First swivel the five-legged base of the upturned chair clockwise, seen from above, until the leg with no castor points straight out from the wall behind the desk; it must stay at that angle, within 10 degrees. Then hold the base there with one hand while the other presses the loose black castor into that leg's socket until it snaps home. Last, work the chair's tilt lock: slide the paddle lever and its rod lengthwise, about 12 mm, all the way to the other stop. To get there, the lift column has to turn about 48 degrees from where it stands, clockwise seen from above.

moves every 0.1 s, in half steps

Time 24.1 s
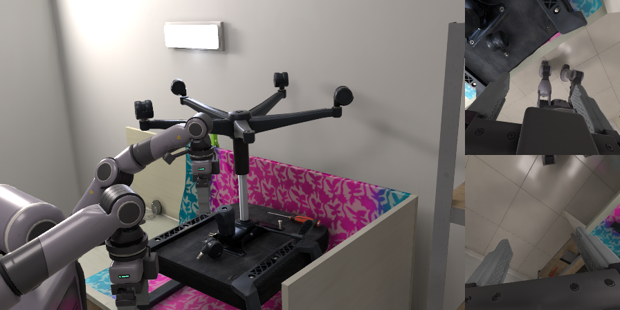C518 R447634432499600500499500600094e389607401 L471633558500600500501500400094e409613570

hold
R500496500 L500496500
R500484500e500484500 L500484500e500484500
R500470500e500468500 L500470500e499466502
R500456500e500456500 L500456500e500458500
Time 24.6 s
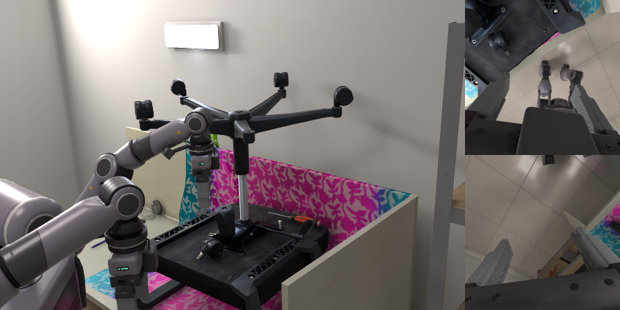C518 R447629432499600500499500600094e389604401 L471629558500600500501500400094e409610570

R500448500e502456504 L500448500e503456487
R500448500e502456504 L500448500e501454483
R500456500e502458501 L500454500e498456493
R500460500e500458500 L500460500e500458503
R500458500e500458500 L502460501e500458500
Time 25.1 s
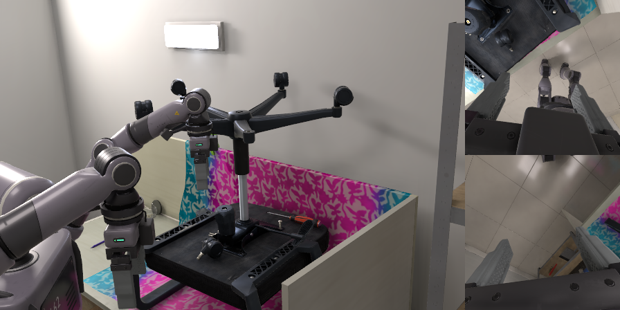C518 R447617432499600500499500600094e390593402 L471616558500600500501500400094e409598568

R500456500e500458500 L500458500e500456497
R500458500e500458500 L498456499e500458500
R500460500e500458500 L500458500e500458503
R500462500e500458497 L502462501e501462511
R500472500e498460493 L502472501e497460519
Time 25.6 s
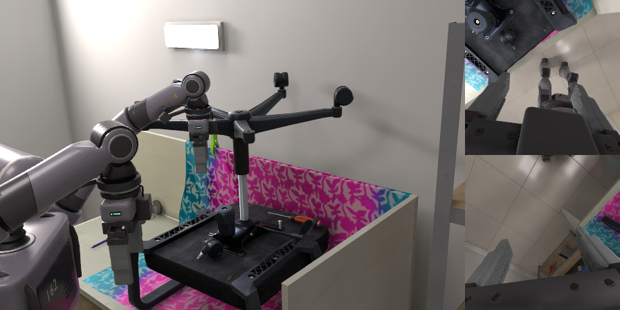C518 R447606432499600500499500600094e390581402 L471605558500600500501500400094e409587569

R500486500e497476495 L500486500e497474513
hold
hold
hold
hold
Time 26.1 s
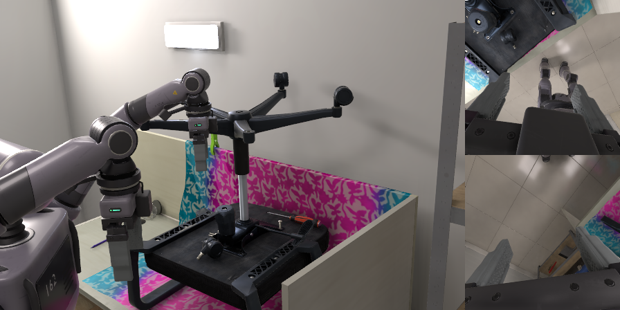C518 R447605432499600500499500600094e389578401 L471604558500600500501500400094e409584571

R505498519509506502495e516506500 L497506503509496495500
R512496542519512505484e533512501 L498514506519492487496e472486521
R521492565531520510500e549518504 L497522510529488480500e462484533
R527490583538526511473e553522508 L496526515538484477493e463484532
R531488591542528512500 L494526516542482472500e467486524
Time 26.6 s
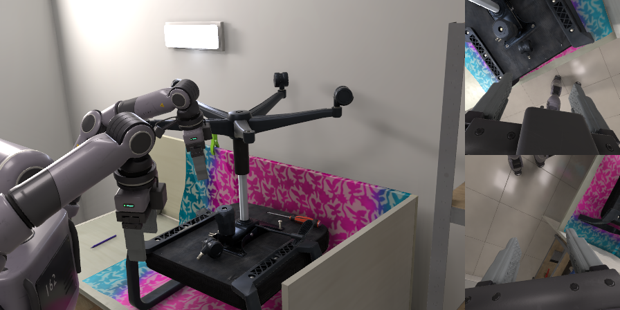C518 R452603447495597523516478596067e398582402 L470610560514596525513523404087e402581576

R531488591544528513493 L493524515542482472497e475492521
R531488591542530515500 L493524515542482472500e486498517
R532488589542530515500 L494528516540482471500e496502515
R533488588544528516500 L499538517534484466500e499510523
R532486587543526517500 L502548520526486462500e500512528
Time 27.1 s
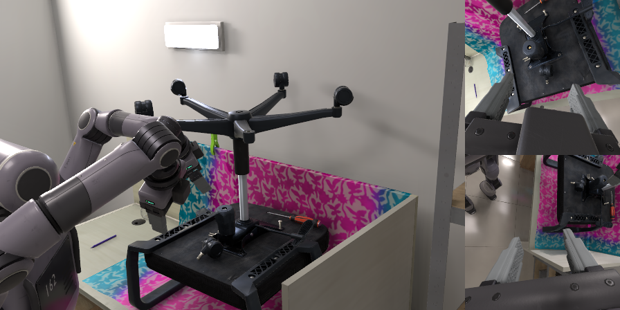C518 R461600470493580560544449573060e406585406 L469618565532574559538546420084e398580581

R532486587543526517500 L505560528515488460500e505522544
R532486587544528519500 L507572532504494461500e512536560
R533488585543528520500 L501586533489502475500e509552580
R534488584540528521500 L495596535478510492500e498562590
R534488584540528521500 L488602537466516506500e488584605
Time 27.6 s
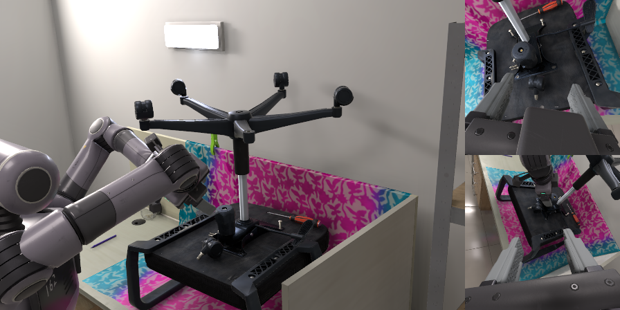C518 R470597493500551586569438537060e412589407 L469639573548569554547532418084e400591598

R534488584542528522500 L485606537460520516500e476594607
R537488580540528523500 L485604537458522519500e465596595
R538488579538528524500 L486598535461518519500e465600580
R537488578538528524500 L489586538464506522500
R538490576539528525500 L495570540467494527500
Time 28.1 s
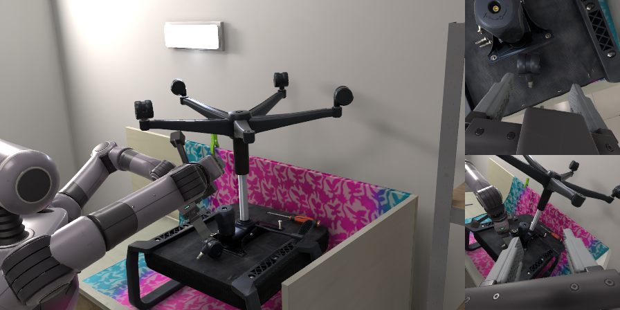C518 R479593514515520597586449497060e419594411 L466665583538590519533506406084e392616621

R539492572539528525500 L504552539472484531500
R539492566536528525500 L508538538476476532500
R535492564536528525500 L507524532483476527500
R537494562538528526500 L506516524488480521500
R537494559537528528500 L504508511494488513500
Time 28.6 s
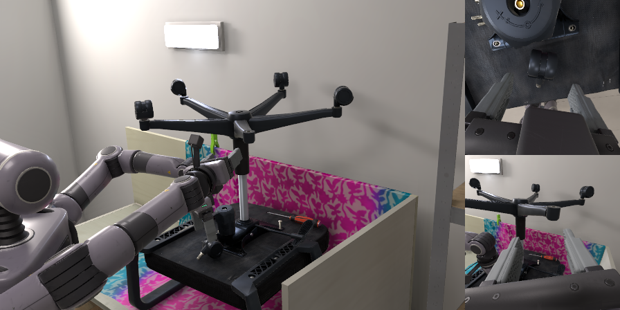C518 R489591532538494592590478462060e428602420 L467673591513599507549499413084e396620621

R535496555535526527500
R528496544529522522500 L500498500
R521498531521516515500
R511496515512508507500
R503500505
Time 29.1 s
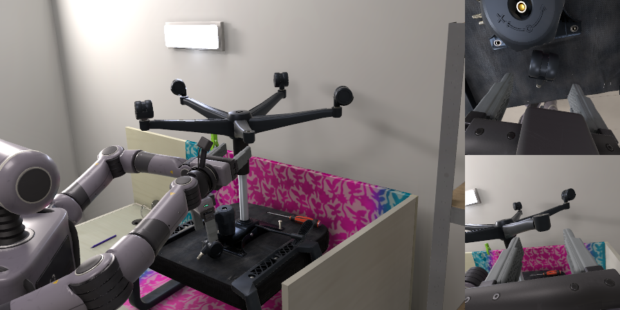C518 R495590540552483584585500447060e435613431 L468673591512599507549500413084e397619620

hold
hold
R505498512500500500500
R515494526
R524492543
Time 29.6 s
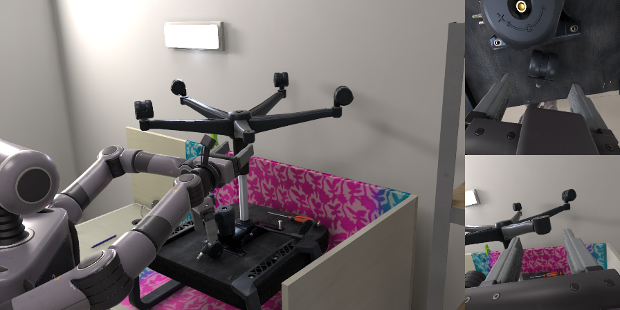C518 R497589544552483584585500447060e435613435 L468672591512599507549500413084e397619620

R533490554
R533492557
R525492552
R492492535500498500500
R461496519500496500500
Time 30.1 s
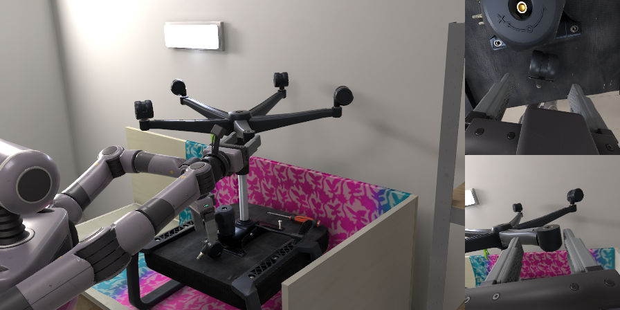C518 R501587556551483584586500448060e430611454 L468673592512599507549500413084e397619620

R442496507500496500500
R434498507500494500500
R427500512500492500500
R425502515500490500500e511508475
R422500516500490500500
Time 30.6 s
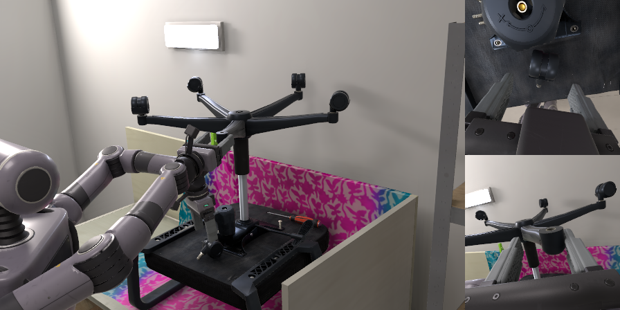C518 R483587559546483587589500453060e432611445 L468672591512599507549500413084e397619620

R422500516500490500500
R422500521500490500500
R423500527500490500500
R425500531500490500500
R425500534500490500500
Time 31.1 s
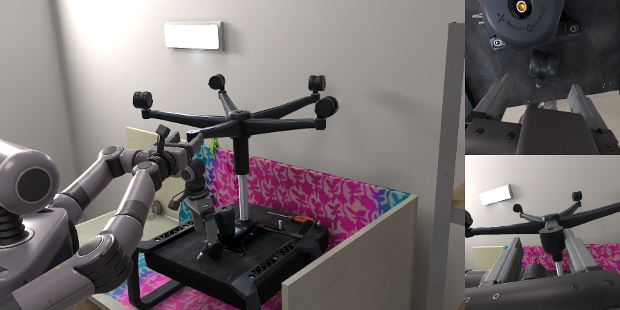C518 R462587565538483591592501461060e432611445 L468673591512599507549500413084e397619620

R430500538500490500500
R437500538500490500500
R448502537500492500500
R456500534500492500500
R465500526500494500500
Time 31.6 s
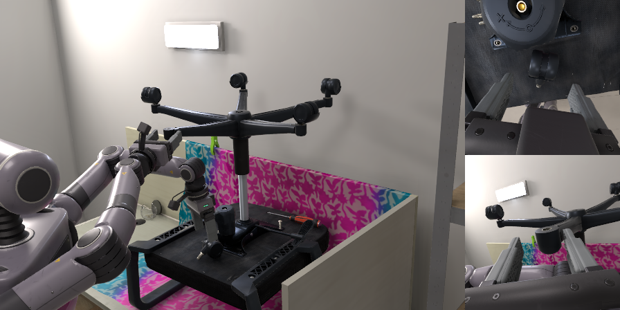C518 R448587574531483593595500468060e430610452 L468673591512599507549500413084e397619620

R476500519500496500500
R489500509
hold
R500500500
hold
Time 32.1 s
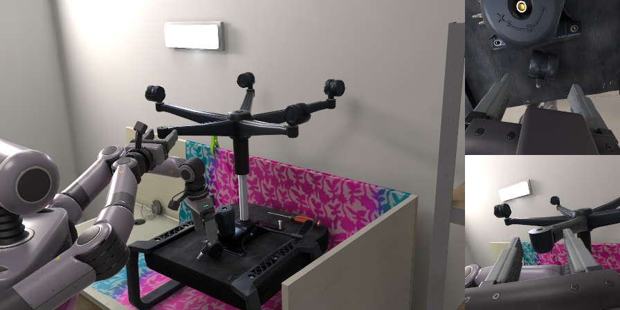C518 R445587576530483594595500469060e429610454 L468672591512599507549500413084e397619620

L500504500
L502518501
L503536503500502500500
L505552504
L506560505e509530505
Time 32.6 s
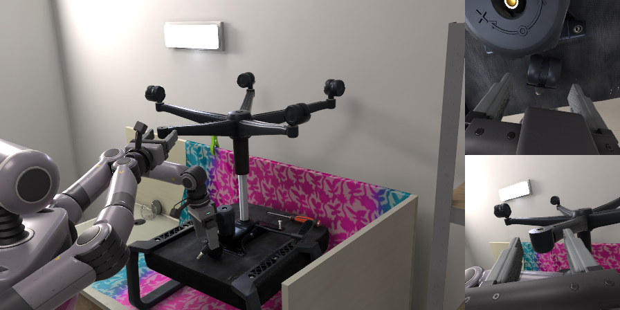C518 R445587576530483594595500469060e429610454 L468681592512599507549500413084e397622621

L506556505
L505548504
R501504496500504500500 L503536503
R502508494500506500500 L502526501
L502514501
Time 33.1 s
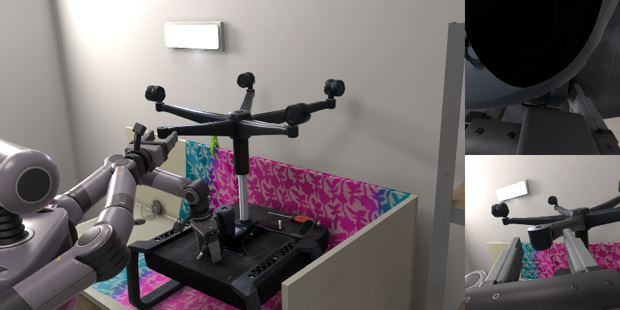C518 R446588576533483593594500467060e430610454 L469691593512599507549500413084e399627621

R503502500500502500500
hold
R500500500500500500463 L500498500500500500460
L500500500500500500460
L500500500500500500460
L500500500500500500460
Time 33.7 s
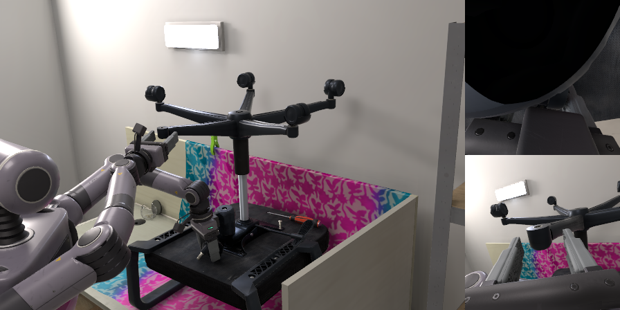C518 R446588576533483593594500467045e430611454 L470691593512599507549500413051e399627621

L500500500500500500460
L500500500500500500490
L500500500500500500490
L500500500500500500490
R499500502500500500490 L500496500
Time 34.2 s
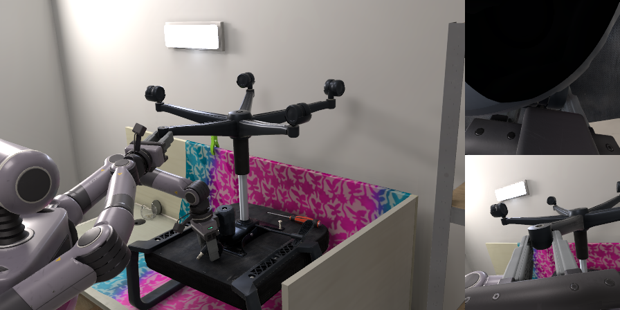C518 R446588575533483593594500466031e430611454 L469691593512599507549500413050e399627621

L498476499
L497452497
L495440496
L495444496
L497466500
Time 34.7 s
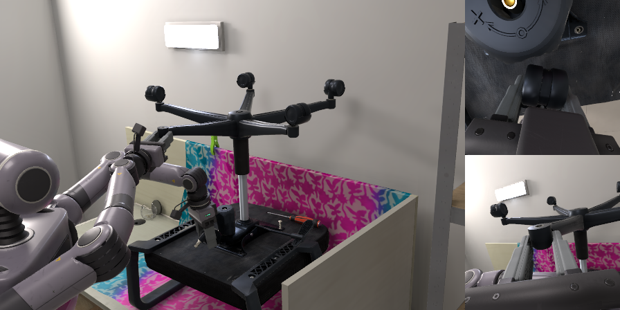C518 R446588576533483593594500466031e430611454 L468679592512599507549500413050e397624621

L500486500
hold
hold
L488482498495500493500
L477460496489500485500
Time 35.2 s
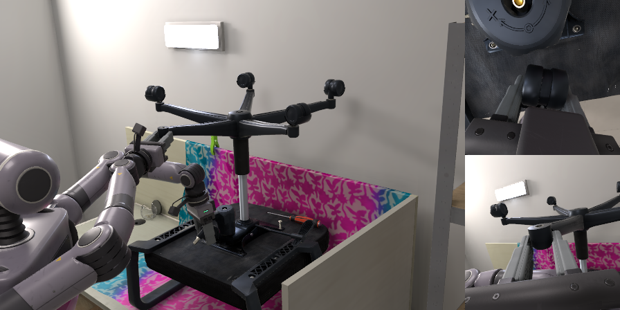C518 R446588575533483593594500466031e430611454 L467676592515599504549496413050e396624622

L463434495482502477500
L451416493479502472500
L447406495480498471500
L447404498482496472500
L449404502485492472500
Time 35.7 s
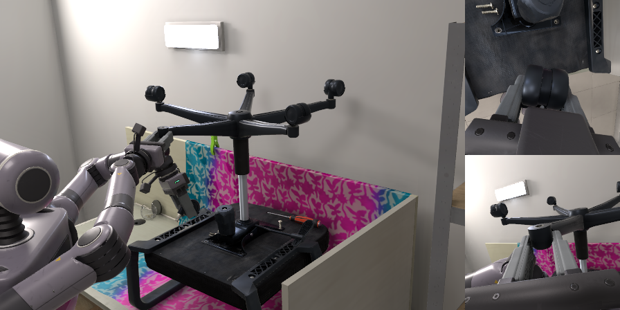C518 R446588576533483593594500466031e430611454 L454653591540591489545470416050e377632630

L450404507487488471500
L450402513492486472500
L452402514495486475500
L454400514501486474500
L457398514508488475500
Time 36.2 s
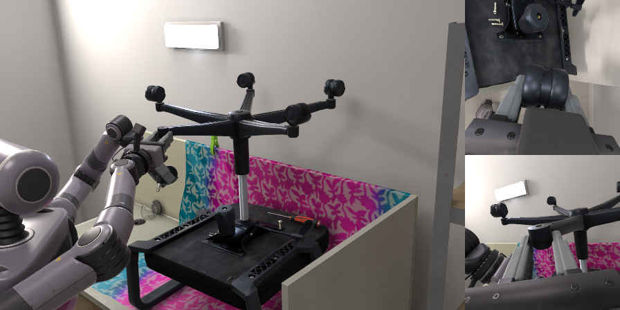C518 R446588576533483593594500466031e430611454 L441627594563577491545455423050e368637631

L461396509516492474500
L465394507523496475500
L469390506532500477500
L475390502539504478500
L482392493542510478500
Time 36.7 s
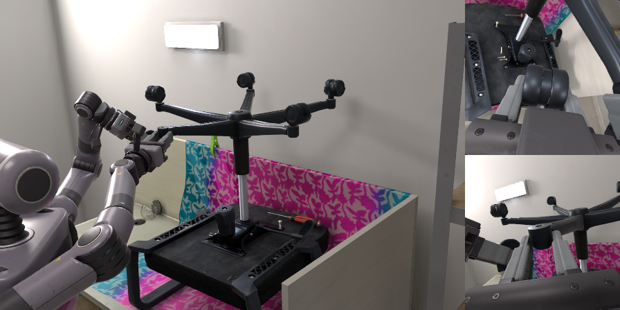C518 R446588576533483593594500466031e430611454 L433599596578562510536468412050e371625629

L490396481541514479500e511436481
L500400463536520478500
L508404450532526477500
L518412434528534476500
L526420428525536476500
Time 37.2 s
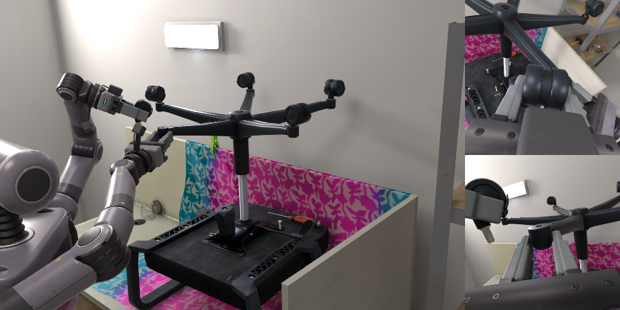C518 R446588576533483593594500466031e430611454 L434574583591542506510492401050e375610623

L539442438521530481500
L547466456513522487500
R502500501 L549492476506512492500
L540506492503504497500
L523508498
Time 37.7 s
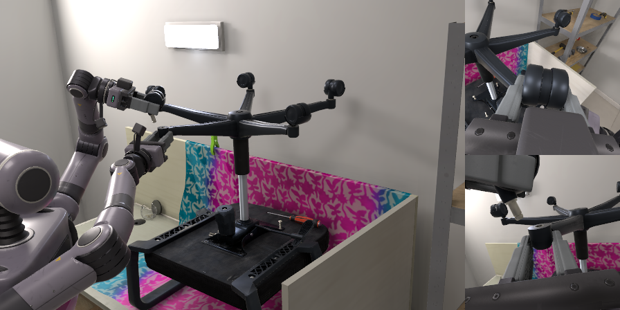C518 R446588576533483593594500466031e430611454 L445569575594534497496501400050e381606620

hold
hold
hold
L514502499
L525508498
L528512497e502504501
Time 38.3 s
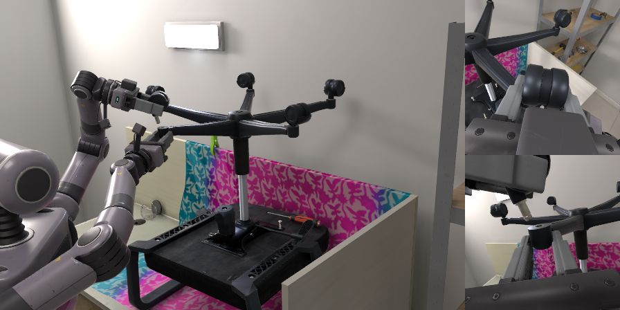C518 R446588576533483593594500466031e430611454 L448570574594534497496501400050e382607620

L517514498
L506512499
L503510500
L500506500
L497504500
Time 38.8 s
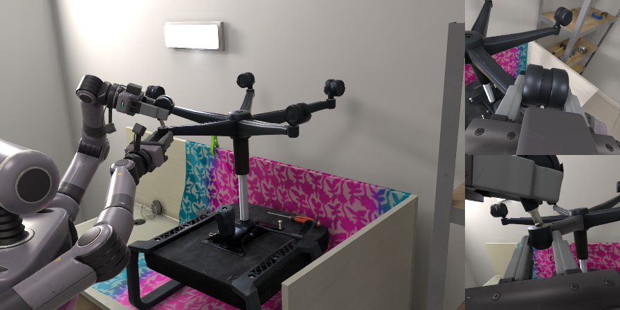C518 R446588575533483593594500466031e430611454 L450572574594534497496501400050e382608621

L494506501
L495506503499500502500
L497504500499502507500
L503506500502502517500
R503500500 L507508498502500523500
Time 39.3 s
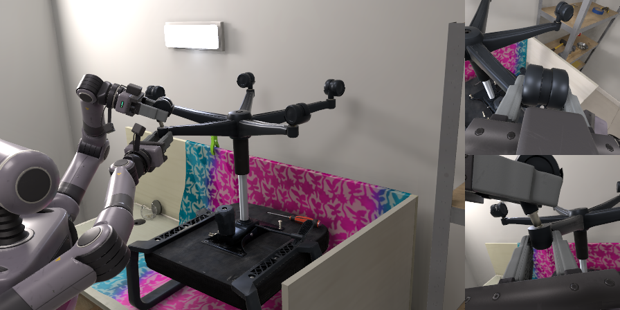C518 R446588576533483593594500466031e430611454 L450574574592539496495501400050e382607620

L508508499501500524500
L510508501501500524500
L510508501500500521500
L506506499501498511500
L503502500502498504500
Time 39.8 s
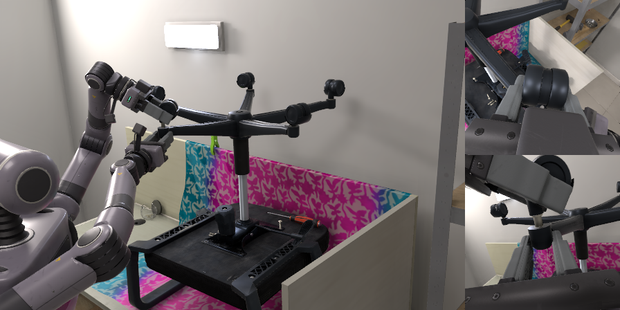C518 R446588575533483593594500467031e430611454 L452576574583555497496500400050e386602616

L502500501
hold
hold
hold
hold
L503500503
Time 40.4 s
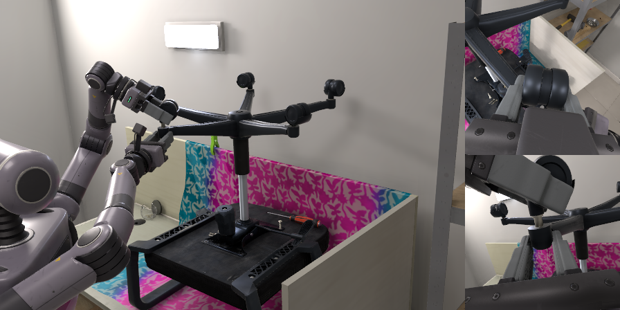C518 R446588575533483593594500467031e430611454 L452576574583556497496501400050e386602616

hold
hold
hold
L502508501
L502516501
